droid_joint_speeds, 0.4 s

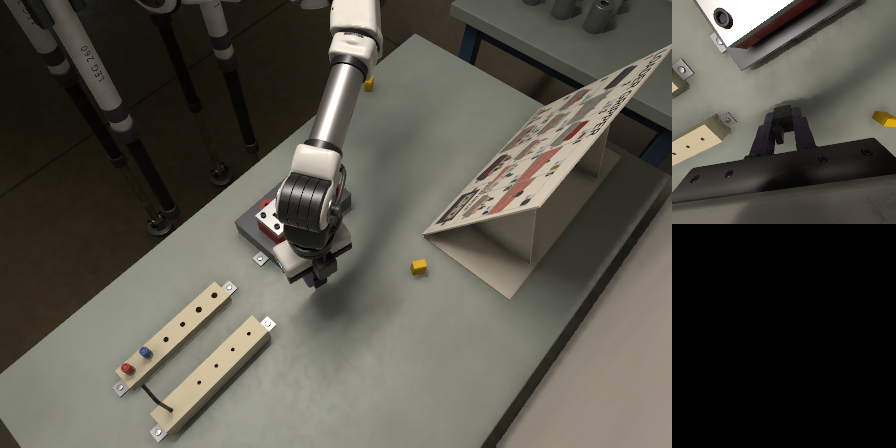R joints -28 101 103 95 80 77 -49, 754 -165 62, 1 1 -100, 26 96 1, 23. Torso joints 670. Base. Camera 1019 -389 823, -35 36 -87, 74 67 -2

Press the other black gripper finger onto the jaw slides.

[-0.12, 0.03, -0.13, 0.19, -0.03, 0.09, 1.07, 1.00, 0.000, 0.000, 0.000, 0.000]
